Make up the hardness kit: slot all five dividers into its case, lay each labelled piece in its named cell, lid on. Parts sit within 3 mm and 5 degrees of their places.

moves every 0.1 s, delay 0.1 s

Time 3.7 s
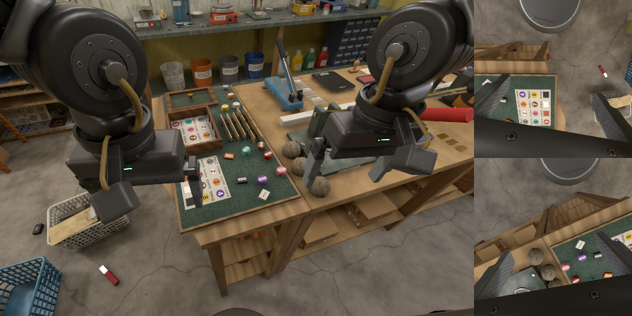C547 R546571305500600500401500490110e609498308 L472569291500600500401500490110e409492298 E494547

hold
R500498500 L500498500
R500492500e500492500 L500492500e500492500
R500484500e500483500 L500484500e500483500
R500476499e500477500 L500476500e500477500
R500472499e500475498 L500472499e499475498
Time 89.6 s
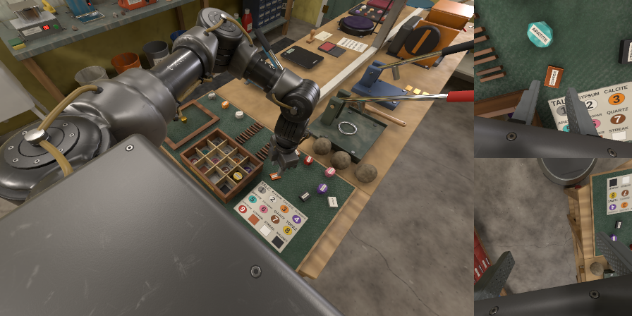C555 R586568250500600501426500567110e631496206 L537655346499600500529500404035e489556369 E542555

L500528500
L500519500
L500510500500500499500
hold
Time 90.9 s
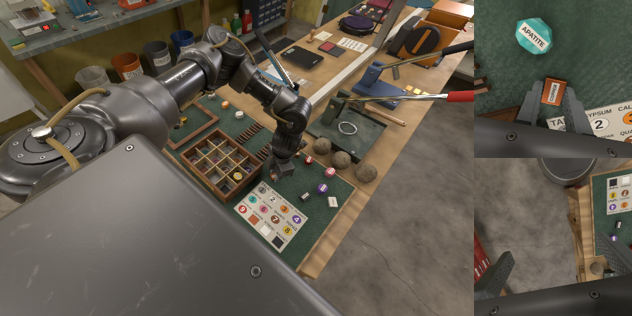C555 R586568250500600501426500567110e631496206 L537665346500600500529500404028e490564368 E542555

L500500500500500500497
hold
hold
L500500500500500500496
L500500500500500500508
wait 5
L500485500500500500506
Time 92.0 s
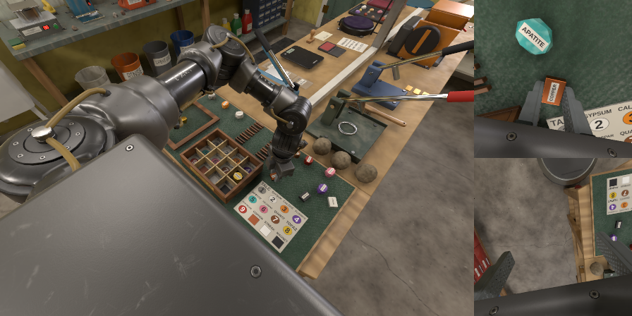C555 R586568250500600501426500567110e631496206 L537665346500600500529500404026e490564368 E542555

L498469500500501500500
L487456501500506500500
L473456502500513500500
L454470505500521500500
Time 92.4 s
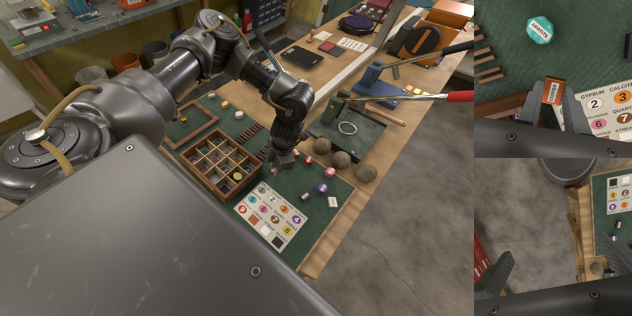C555 R586568250500600500426500567110e631496206 L533653346500600500524500403026e487557370 E542555

L440488506500527501500
L432499507499532501500
L433500507499534500500e436494507
L433500507500534500500
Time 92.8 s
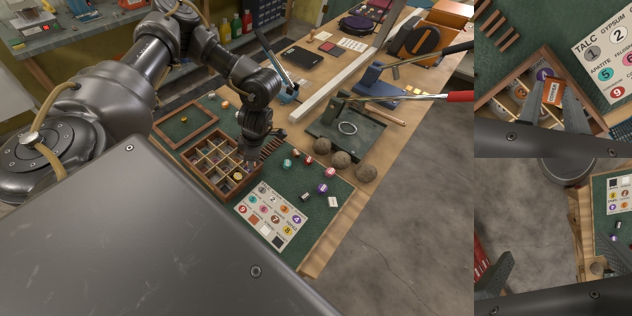C555 R587568250500600501426500567110e631496205 L510647348500600500484500401026e467550375 E542555

L433500506500534500500
L435500506500532501500
L437502506500528501500
L451509505500520500500
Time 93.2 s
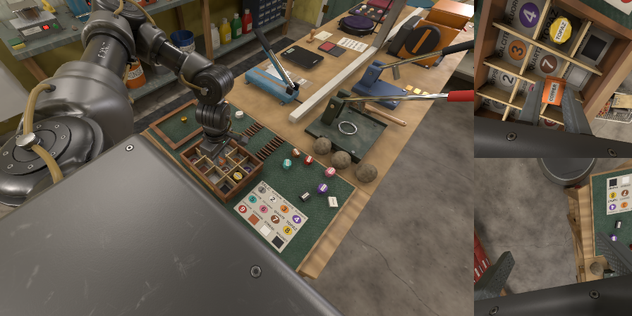C555 R586568250500600501426500567110e631496206 L483647351500600500442500419026e437549374 E542555

L469515503500511500500
L486512502500505501500
hold
hold
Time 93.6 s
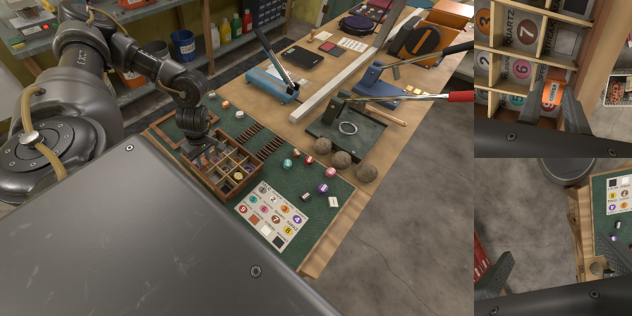C555 R587568250500600501426500567110e632496205 L471652352500600500430500428026e421552368 E542555

hold
hold
L499503500
L499508500
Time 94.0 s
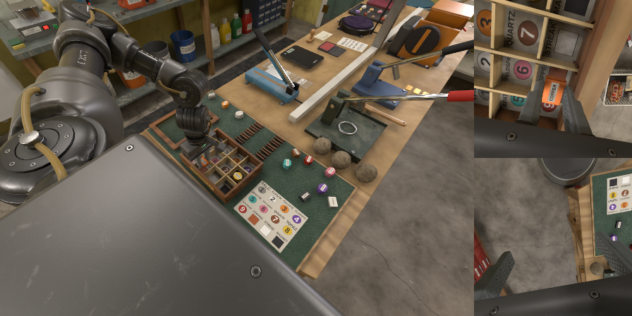C555 R587568250500600501426500567110e631496206 L471652352500600500430500428026e421552369 E542555

L500512500
L500514500
L500515500
L499516499e504507501
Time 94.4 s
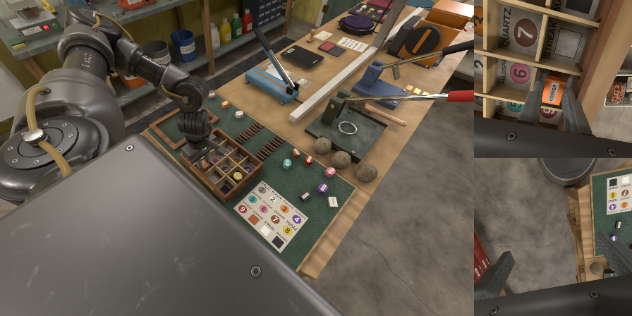C555 R586568250500600501426500567110e631496205 L471657352500600500431500428026e422554369 E542555

L500514500e504506501
L500511500e504504501
L500507500e501504500
L500504499e499505499
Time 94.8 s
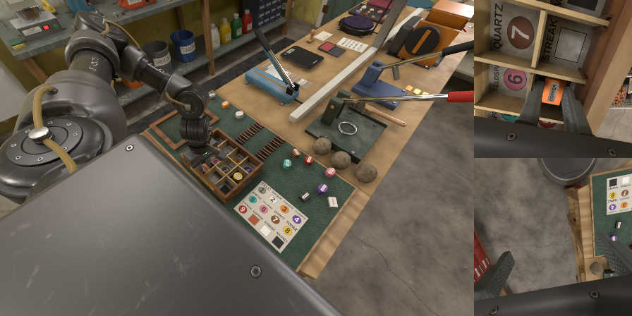C555 R587568250500600500426500567110e631496206 L471663352500600500431500428026e424557369 E542555

L500502500
L500500500
L500500500
hold
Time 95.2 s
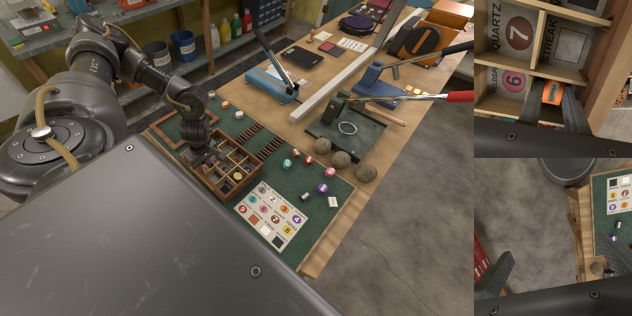C555 R587568250500600501426500567110e631496206 L471663352500600500431500428026e424559369 E542555

hold
L500500500500501500510
L500500500500501500503
hold
L499500499500500500500
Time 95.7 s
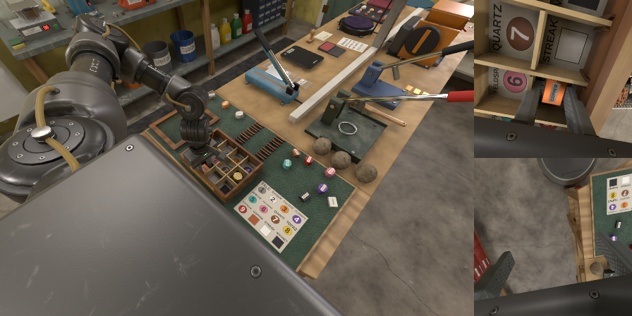C555 R586568250500600501426500567110e631496206 L471663352500600500430500429032e424559369 E542555

hold
hold
hold
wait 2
L500494500
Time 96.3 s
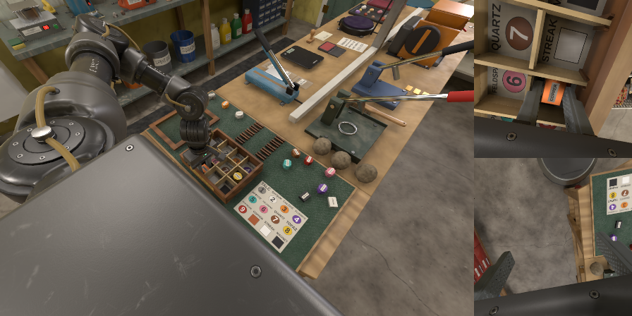C555 R586568250500600501426500567110e631496206 L471663352500600500430500429029e423559369 E542555

L500487500
L501477500
L504469500500497500503
L518466501500486500503
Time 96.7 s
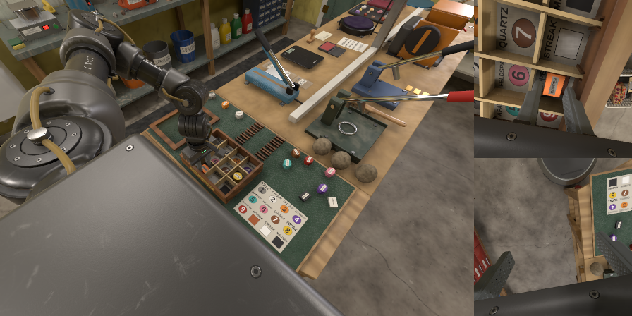C555 R587568250500600500426500567110e631496206 L471657352500600500430500428029e422556368 E542555

L536468502500473500504
Re500500500 L553481504500461501500e556486517
L561494505500453501503e567492516
L563501505500449500500
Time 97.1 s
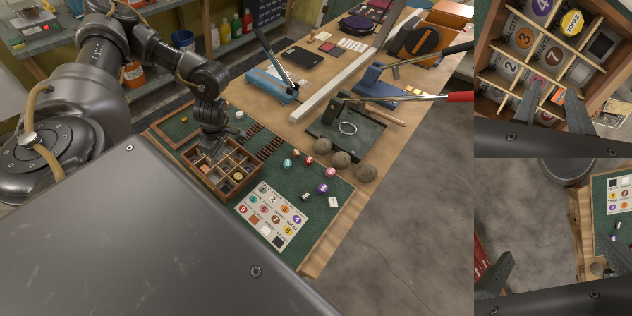C555 R587568250500600501426500567110e632496206 L487647354500600500465500406035e434550373 E542555

L561502504500447500500
L559502503500447500500
L558501504500447499504
L559501504501448499500e551504495
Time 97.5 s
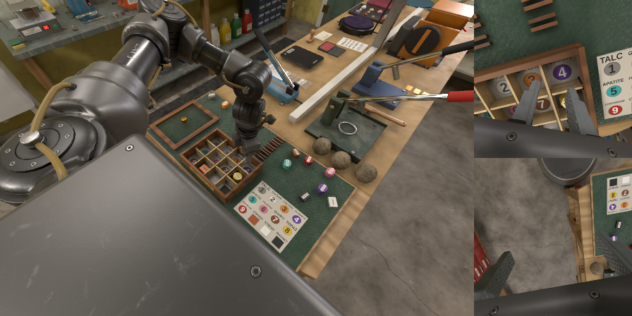C555 R586568250500600500426500567110e631496206 L512647355499600500538500407039e459551375 E542555

Re500499499 L560502504501448500500e554505491
L563501505500450500500e554507488
L561500504500455500504e551507484
L548503503500467500500
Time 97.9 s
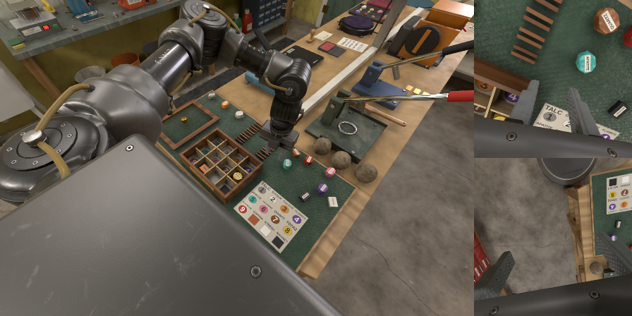C555 R586568250500600501426500567110e631495205 L537647357500600500589500455043e481552372 E542555

L535501503501479499500
L518502502501490499500
hold
hold
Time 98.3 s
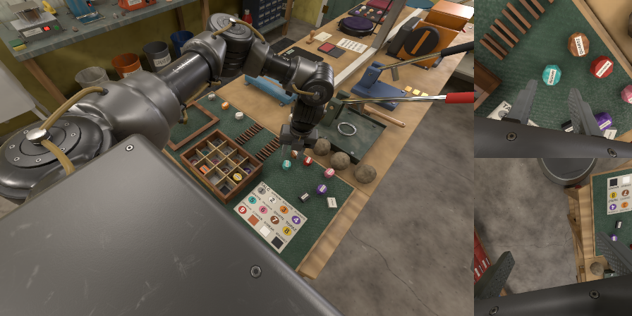C555 R586570250500600500426500567110e631496206 L550650358500600500598500480043e494557367 E542555

L499500500500500500500
hold
hold
L499510500
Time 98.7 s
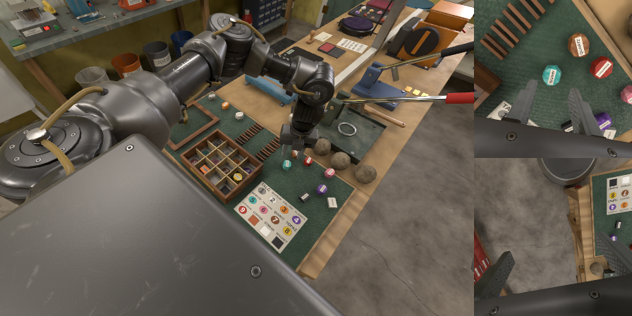C555 R586570250500600501426500567110e631496206 L550650358500600500598500481043e495557367 E542555

L498521499
L498528499
L499528499
L500523500
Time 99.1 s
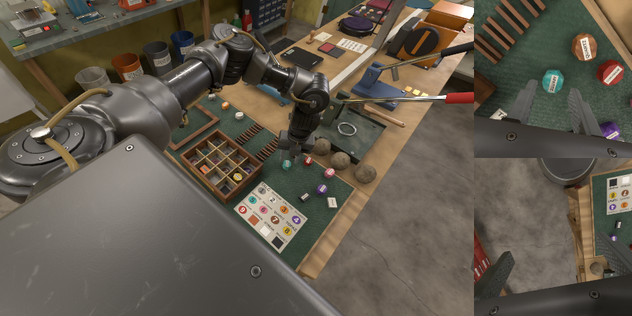C555 R587570250500600501426500567110e632496206 L549658358500600500598500481043e495562366 E542555

L500517500
L500509500
hold
hold
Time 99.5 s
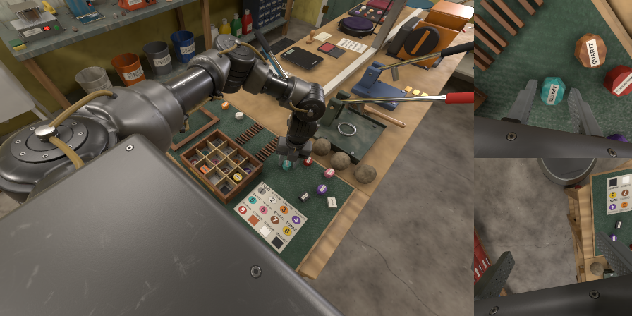C555 R586570250500600501426500567110e631496206 L549664358500600500598500480043e496567365 E542555

L499500500500500500497
L500500500500500500496
L500500500500500500497
hold
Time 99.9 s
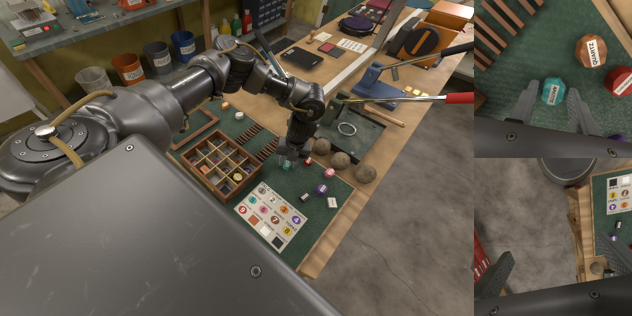C555 R586570250500600501426500567110e631496206 L549664358500600500598500480037e496567365 E542555

L500499500500500500497
hold
L500500500500500500497
hold
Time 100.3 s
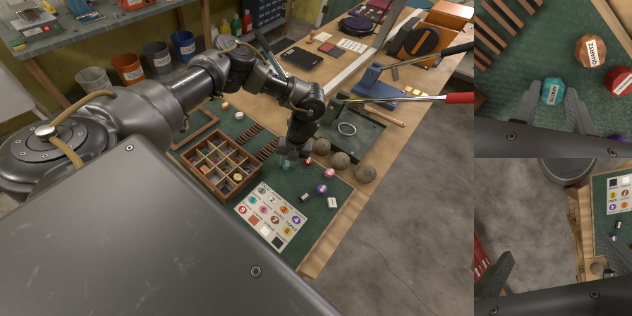C555 R586570250500600501426500567110e631496206 L549664358500600500598500480031e496567365 E542555

L500500499500500500497
hold
hold
hold
L500487500500500500496
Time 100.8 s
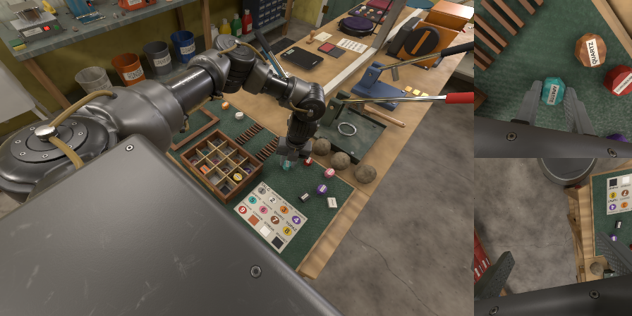C555 R586570250500600501426500567110e631496206 L549664358500600500598500480031e496567365 E542555

L498473500
L492459502500497500500e487471510
L482456503500493500500e482462512
L465467507500488500500e468469515
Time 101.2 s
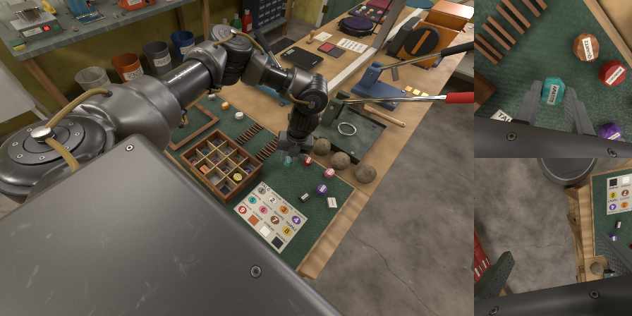C555 R586570250500600500426500567110e631496206 L548655358500600500598500482030e493560367 E542555

L449483510500483500500
L439497512499480500500
L439500512499478500500
L441501512500477501500
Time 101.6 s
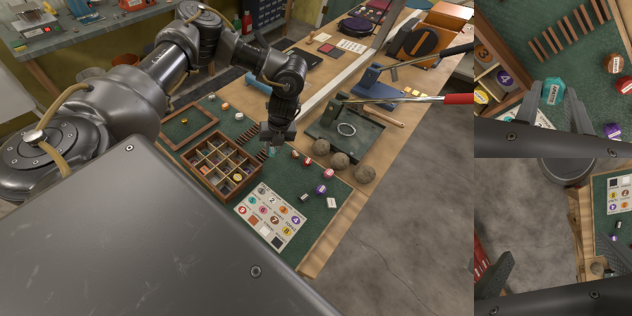C555 R586571250500600501426500567110e632497207 L530647362500600500600500504030e475553374 E542555

L442500511500477501500
L442499510500476500500
L441499511500476500500
L440500512500477500500
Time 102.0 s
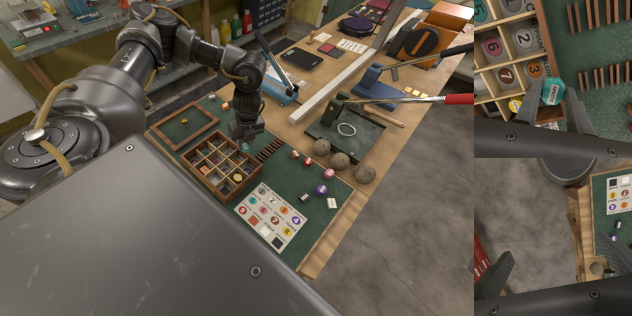C555 R586571250500600501426500567110e632497206 L505647366500600500593500536030e451554375 E542555

L440501512499479500500e441497488
L442505511500481500500e445498485
L448509509500483501500e452501484
L465515506500488501500e472505489
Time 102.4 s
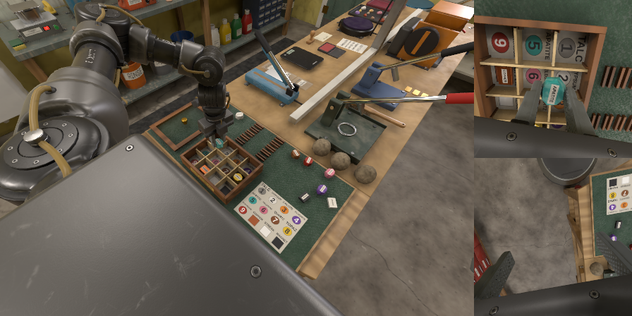C555 R587570250500600500426500567110e632496206 L481647371501600500578500563031e426553370 E542555

L481520504500493501500
L494515502
hold
hold
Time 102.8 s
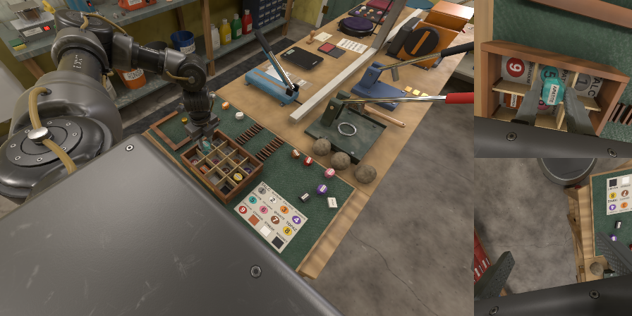C555 R587570250500600501426500567110e632496206 L471653373499600500570501572031e419555367 E542555

hold
hold
hold
L499504500495500504500
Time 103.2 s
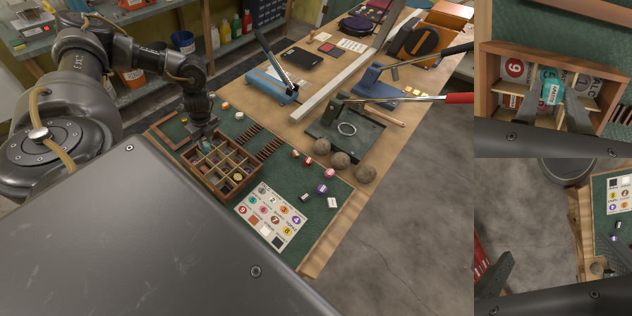C555 R587570250500600501426500567110e632496206 L471653373499600500570500572031e419555367 E542555

L498509499491500508500
L498510499493500507500
L500509500
L501505501
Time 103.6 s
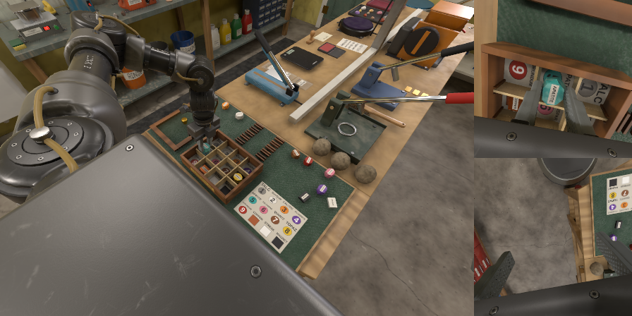C555 R586570250500600500426500567110e631496206 L470656372492599492569512571031e425557369 E542555

L501503501
L501502501501500499500
L500503500502500498500
L500505500504500496500
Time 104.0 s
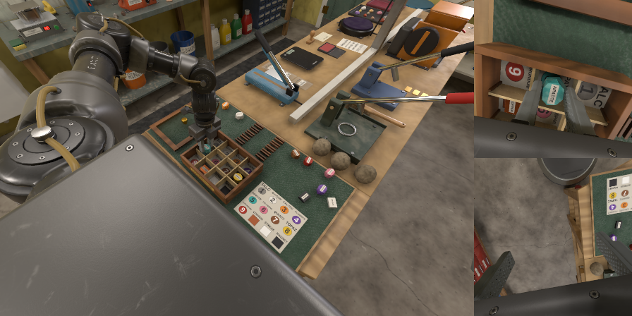C555 R587570250500600501426500567110e632496206 L471658373492599492569511571031e426558370 E542555

L500507499506500494500
L499508499505500494500
L499507499503500496500
L500504500
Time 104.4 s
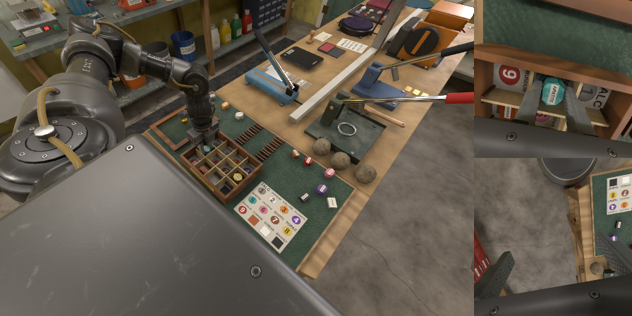C555 R586570250500600501426500567110e631496206 L471661373499600498570502572031e421559368 E542555

L501502500501500500500
hold
hold
L500500500
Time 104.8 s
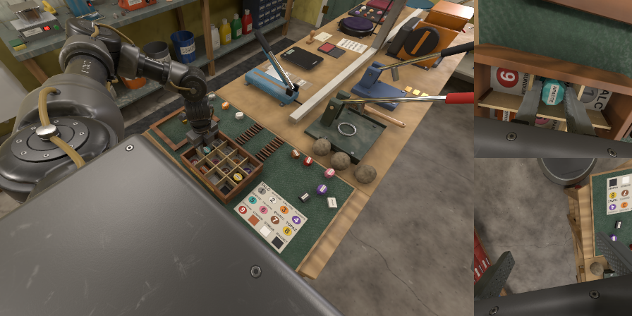C555 R586570250500600501426500567110e631496206 L471662373500600500570500572031e420559368 E542555

L500500500500500500510
L500500500500500500503
hold
hold
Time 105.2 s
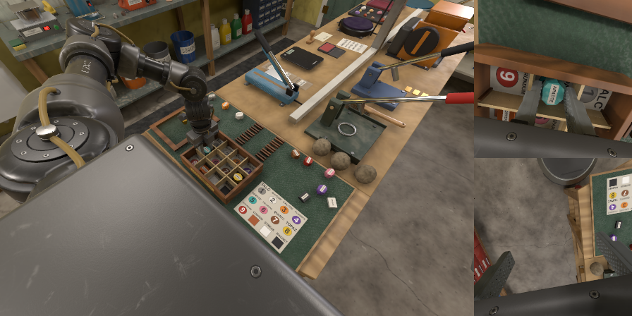C555 R587570250500600500426500567110e632496206 L471662373500600500570500572035e420559367 E542555

hold
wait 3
L500494500
L500488500
L500479501500501500500
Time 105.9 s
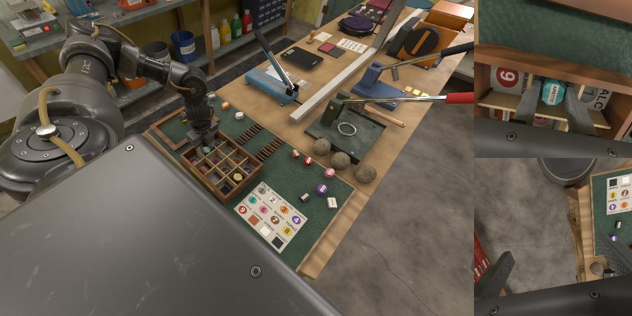C555 R586570250500600500426500567110e631496206 L471661373500600500570500572034e420559367 E542555

L503473504500505500500
L510471516500519500500
L519476529500534500503e519484509
L525485538500544500500e529489512
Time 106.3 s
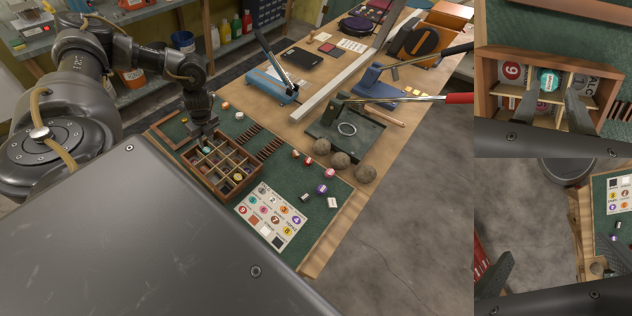C555 R587570250500600501426500567110e632496206 L472652376500600500577500564034e419555368 E542555

L526495540500548501504e535493512
L525501538500549501500
L524502537500549500500
L522502535500548499500
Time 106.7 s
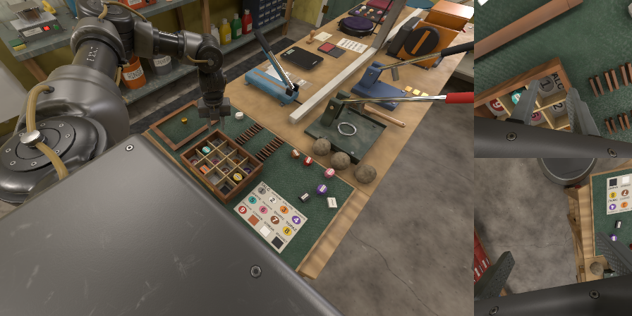C555 R586570250500600501426500567110e631496206 L482648391499600500600501504038e432551372 E542555

L522501535501549499500
L523502536501549500500
L525502538501549500504e548497504
L526501540501548500500e554497501
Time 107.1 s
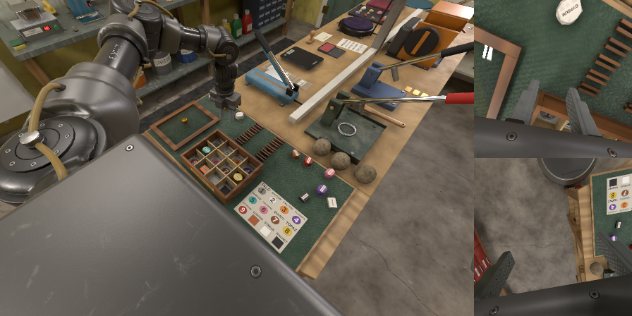C555 R587570250500600501426500567110e632496206 L492649406500600500580500440038e448551375 E542555

L526501541501545500500e558506497
L522501535500535500500e557515494
L516502526500524500500e548519492
L509500515501513500500e527512493
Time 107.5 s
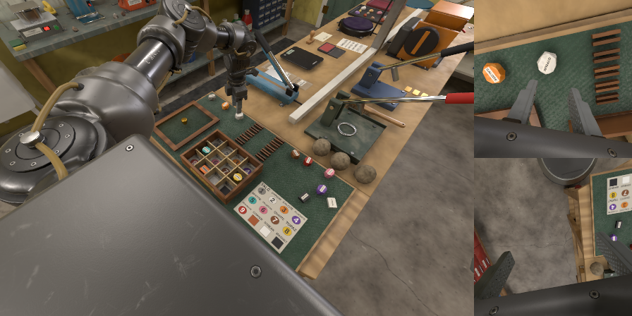C555 R586570250500600500426500567110e631496206 L501650421500600499531499405042e470553374 E542555

hold
hold
hold
hold
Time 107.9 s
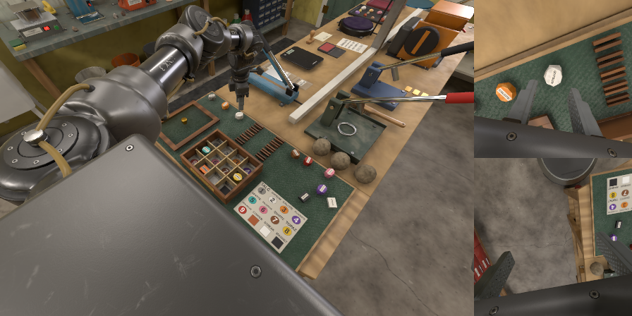C555 R586570250500600501426500567110e631496206 L504650425500600500520500402042e478556373 E542555

L501510499
L500521499
L499528498
L499527500
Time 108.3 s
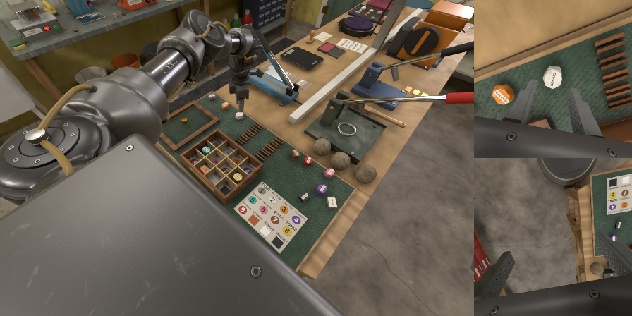C555 R586570250500600501426500567110e631496206 L504654425500600500520500402042e479559372 E542555

L500523500
L500517500
L500508500
L500503499
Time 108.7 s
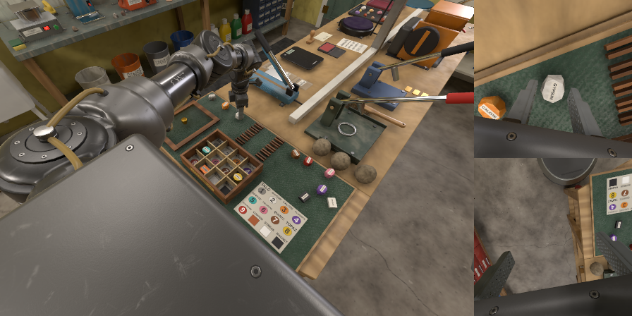C555 R587570250500600500426500567110e631496206 L504663425500600500520500402042e483568370 E542555

hold
hold
hold
L500499500500500500497
